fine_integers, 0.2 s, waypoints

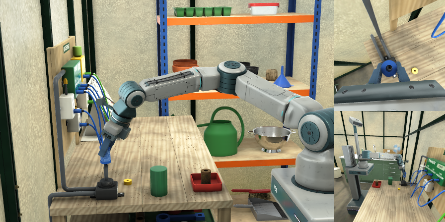R 701 -240 163, 43 -18 -88, -36 -93 1, 34. Base. Camera 578 1207 650, -6 -97 -24, -100 6 -2
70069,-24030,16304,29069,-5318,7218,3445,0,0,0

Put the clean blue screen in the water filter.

70071,-24052,15234,29063,-5318,7215,2655,-7,0,-3
